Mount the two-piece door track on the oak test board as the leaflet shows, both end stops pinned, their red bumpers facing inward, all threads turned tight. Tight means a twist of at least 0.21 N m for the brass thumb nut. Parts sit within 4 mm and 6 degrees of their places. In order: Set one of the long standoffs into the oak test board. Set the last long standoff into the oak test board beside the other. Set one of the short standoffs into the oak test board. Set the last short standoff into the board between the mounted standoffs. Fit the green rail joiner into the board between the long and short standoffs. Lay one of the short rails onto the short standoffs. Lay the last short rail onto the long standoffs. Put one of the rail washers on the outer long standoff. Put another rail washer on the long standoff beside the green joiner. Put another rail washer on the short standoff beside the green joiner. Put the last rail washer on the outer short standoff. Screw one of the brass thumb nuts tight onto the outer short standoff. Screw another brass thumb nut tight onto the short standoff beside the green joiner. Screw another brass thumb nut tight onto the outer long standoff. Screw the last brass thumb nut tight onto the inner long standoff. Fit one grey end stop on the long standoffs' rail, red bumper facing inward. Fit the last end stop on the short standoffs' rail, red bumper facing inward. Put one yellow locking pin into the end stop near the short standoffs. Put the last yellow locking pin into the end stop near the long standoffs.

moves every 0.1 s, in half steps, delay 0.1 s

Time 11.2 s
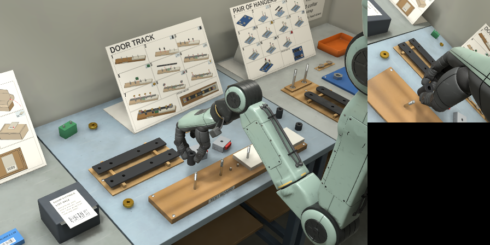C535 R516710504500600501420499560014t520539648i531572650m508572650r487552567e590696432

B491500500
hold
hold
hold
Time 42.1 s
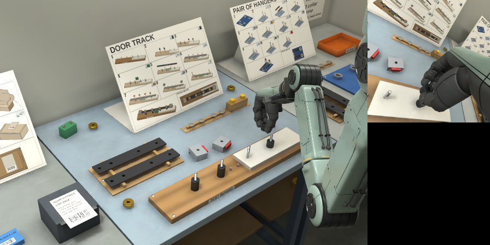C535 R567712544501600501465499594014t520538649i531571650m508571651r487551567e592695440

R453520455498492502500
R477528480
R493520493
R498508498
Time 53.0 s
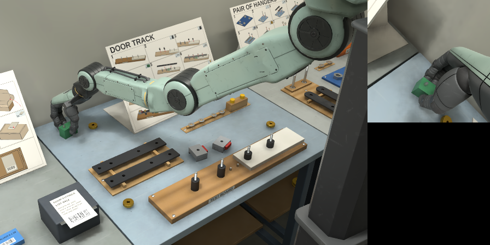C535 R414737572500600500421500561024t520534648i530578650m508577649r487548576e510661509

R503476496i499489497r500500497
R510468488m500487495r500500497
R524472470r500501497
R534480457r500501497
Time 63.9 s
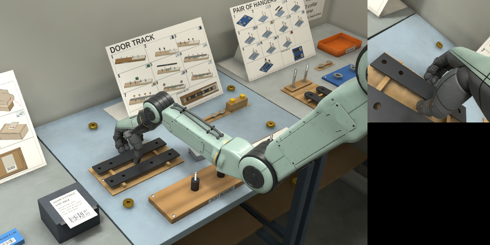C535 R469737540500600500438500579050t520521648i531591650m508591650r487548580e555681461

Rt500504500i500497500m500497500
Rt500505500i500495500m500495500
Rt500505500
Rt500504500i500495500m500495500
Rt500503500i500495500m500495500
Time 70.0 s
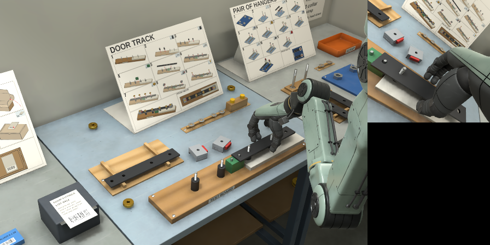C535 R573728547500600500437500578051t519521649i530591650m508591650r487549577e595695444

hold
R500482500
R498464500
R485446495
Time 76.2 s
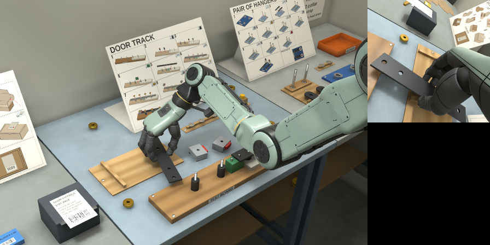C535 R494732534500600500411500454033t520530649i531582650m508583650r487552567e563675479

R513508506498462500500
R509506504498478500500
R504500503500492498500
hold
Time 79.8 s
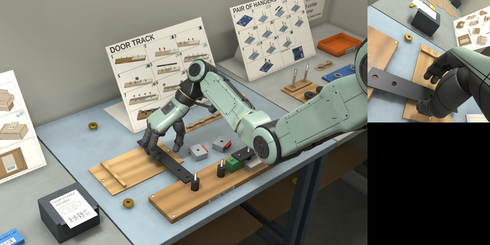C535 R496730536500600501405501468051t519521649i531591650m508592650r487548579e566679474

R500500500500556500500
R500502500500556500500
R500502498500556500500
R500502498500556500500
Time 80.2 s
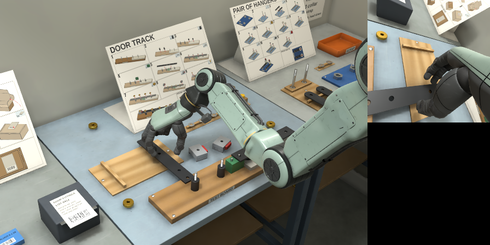C535 R496730536500600500401500511051t519521649i531591650m508592650r487548579e571686463

R500502500500556500500
R500500500500556500500
R500500500500556500500
R498500498500556500500
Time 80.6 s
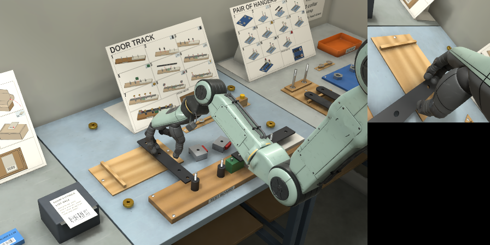C535 R496730536500600499414500552051t519521649i531591650m508592650r487548579e573690455

R500502498502554500500
R500502500502554500500
R500502500500556500500
R498500500500556498500
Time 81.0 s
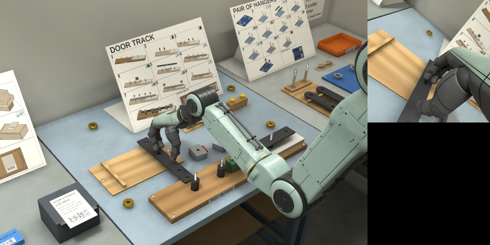C535 R496730536499600500443500582051t519521649i531591650m508592650r487548579e572691450

R498500500500556498500
R498500500500556500500
R500502500500556500500
R500502500498556500500
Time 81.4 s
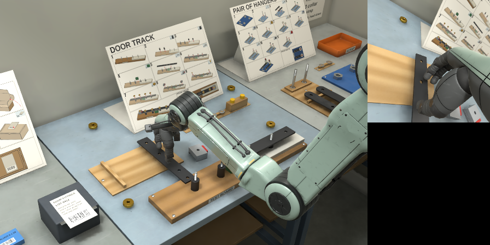C535 R496730536499600500483500599051t519521649i531591650m508592650r487548579e567690449

R498500500498556500500
R498500500500556498500
R498500500500556498500
R500500500498556500500
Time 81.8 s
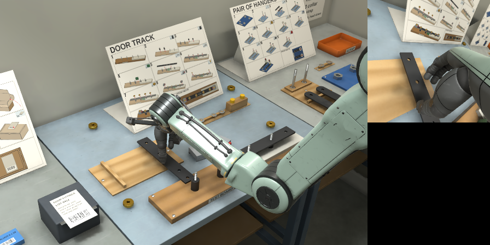C535 R496730536499600500526500596051t519521649i531591650m508592650r487548579e558686453

R500500500498556500500
R500500500498556498500
R500500500500554498500
R500500500500544500500
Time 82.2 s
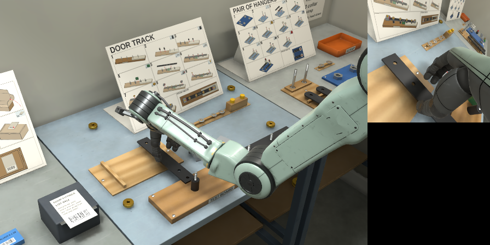C535 R496731536499600500564500576051t519521649i531591650m508592650r487548579e548678459

R500500500498532500500
R500500500498518500500
hold
hold
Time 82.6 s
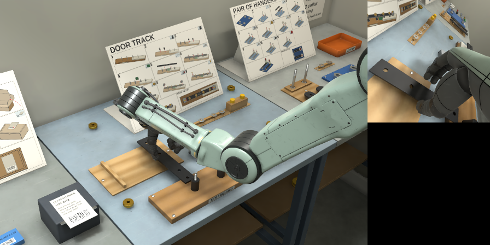C535 R496731536500600500579501562051t519521649i531591650m508592650r487548579e544675462

hold
R500508500
R500518500500498498500
R500522500
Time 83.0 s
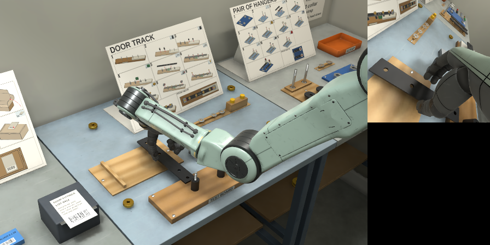C535 R496733535500600500578500562051t519521649i531591650m508592650r487548579e544675462

R500522500
R500518500
R500514500
hold
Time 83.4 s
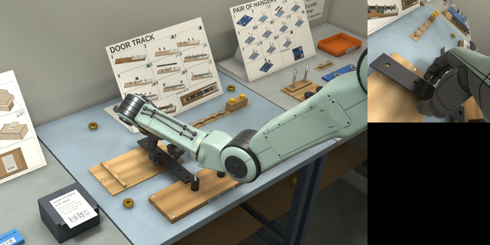C535 R496737536500600500578500562051t519521649i531591650m508592650r487548579e544675462

hold
hold
Rt500503500i500496500m500496500
Rt500505500i500494500m500494500
Ri500494500
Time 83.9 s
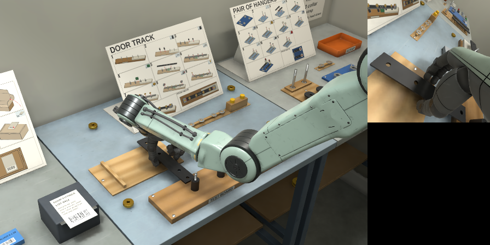C535 R496737536500600500578500562045t520524649i531587650m508588650r487548579e544675462

Rt500504500i500494500m500494500
Rt500504500i500494500m500494500
Rt500504500i500499500m500494500
Rt500501500i500498499m500498499
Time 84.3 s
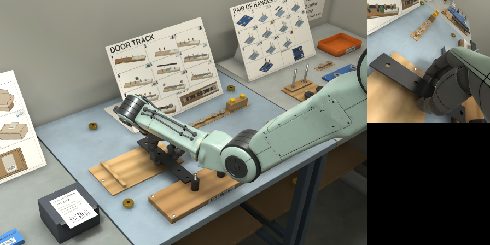C535 R496737536500600500578500562037t520526649i531583651m508583651r487548579e544675462

Rt501515497i499492498m500493497r500501499
Rt502529491i498484495m499487494r500500497
Rt504539486i498480494m499482492r500500496
R500492500
R500478500t504538487i498479494m499481493r500500497
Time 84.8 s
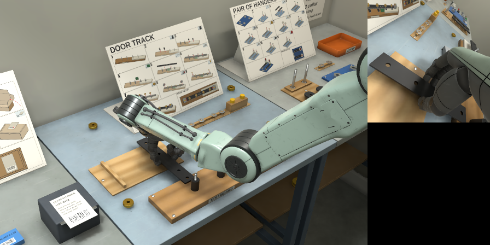C535 R496737535501600500578500562034t520529648i531582650m508582649r487548576e544675462

R503460496502494500500r500500497
R507440493502488502500r500500497
R515434484500478500500t504538486r500501497
R522440480500466500500r500501497
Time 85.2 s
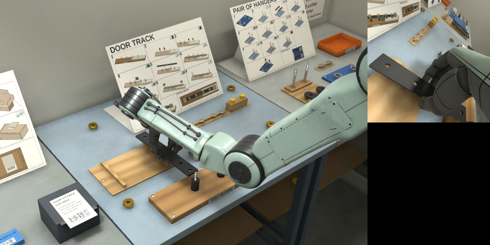C535 R497726534500600500572500570034t519529649i531581650m508581650r487549572e548679459

R527454474500458500500
R532464471500452500500r500501497
R534470468500448500500
R535476466500446500500
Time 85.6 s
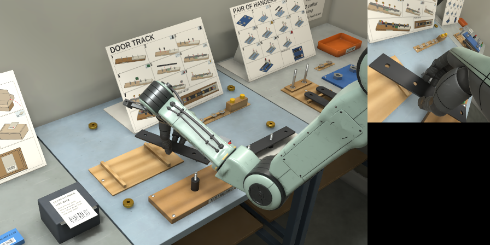C535 R504718528500600500542500591033t519529648i531581650m508582650r487550569e561688449

R535482466500446500500r500502499
R534484468500446500500
R534484468500446500500
R534484468500446500500
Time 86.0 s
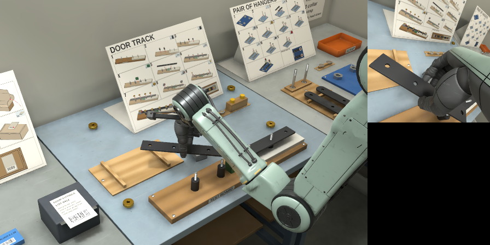C535 R512714520500600500502500600033t519529648i531581650m508582650r487552568e576693440

R535484466500446500500
R533486465500446500500
R535492466500446500500
R534504468500448500500
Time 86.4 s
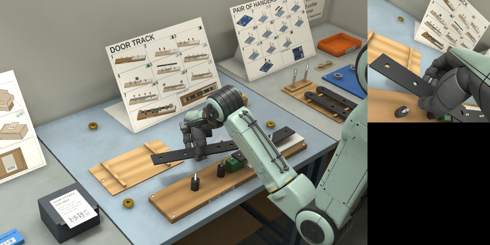C535 R519712513500600501461499592033t519529648i531581650m508582650r487552568e588696432

R530516471500452500500
R520526479500466500500
R510530490500482500500
R505518497
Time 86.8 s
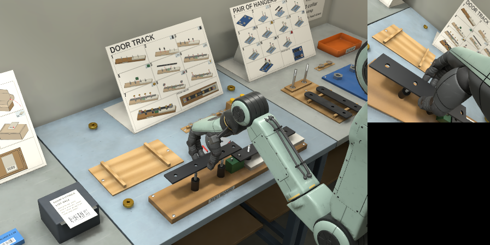C535 R524717508500600501438499578033t519529648i531581650m508582650r487552568e594696425

hold
R500498500
hold
R500498500
R498504500498502500500
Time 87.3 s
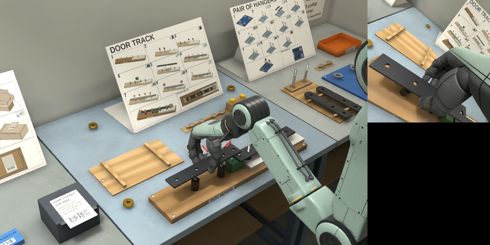C535 R524719508500600501438499578033t519529648i531581650m508582650r487552568e595696425

R498510502498504500500
R498514502
R500518500
R502522498
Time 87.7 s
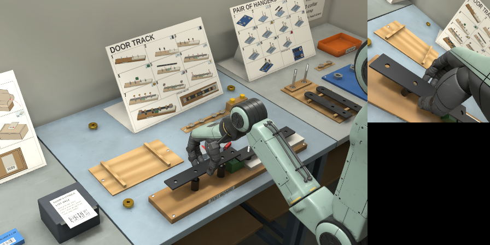C535 R524722508500600500439500579033t519529648i531581650m508582650r487552568e595696424

R500524498
R500520500
R500514500
hold
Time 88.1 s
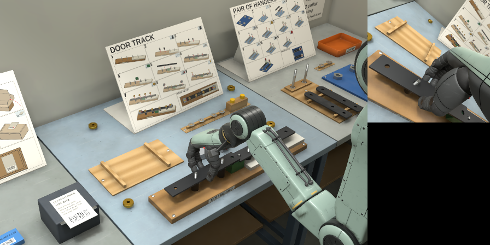C535 R524727508500600500439500579033t519529648i531581650m508582650r487552568e596696423

hold
hold
hold
R500500500t503529491i497484495m500486495
Rt501510498i499495499m500495499
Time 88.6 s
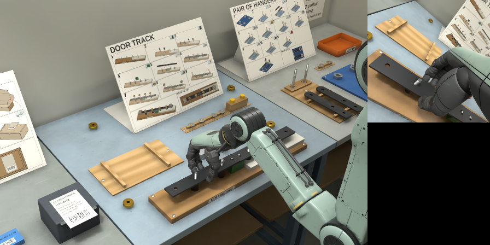C535 R524727508500600500439500579034t519529648i531581650m508582650r487552568e596696423

Rt500499500i500501500m500501500
hold
Ri501501500
Rt500500499i500501500m500501500
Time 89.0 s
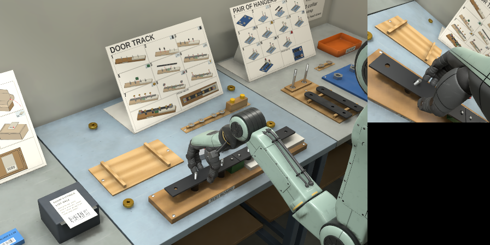C535 R524727508500600500439500579038t519526649i532584650m508584650r487552568e596696423

Rt500498500i500503500m500503500
Rt500495500i500506500m500507500r500499503
Rt500493500i500507499m500507499r500499506
Rt500496500r500499506
Ri499502500m500501500r500499507
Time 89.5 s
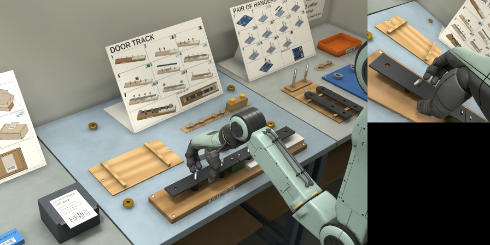C535 R524727508500600500439500579051t519520648i531590650m508591650r487551573e596696423

Rt501501500r500499505
Rr500498505
hold
Rr500499502
